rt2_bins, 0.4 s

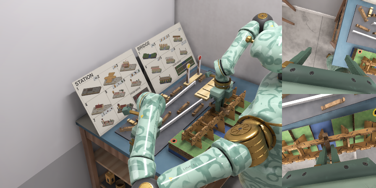R 363 -135 132, 0 0 -100, -4 -100 0, 13. L 426 300 203, 20 0 -98, -1 -100 0, 110. Base. Camera -145 908 1037, 55 -59 -59, -75 -66 -5

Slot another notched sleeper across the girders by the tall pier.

0 128 128 131 128 128 128 197 128 128 128 128 128 128 0 128 128 128
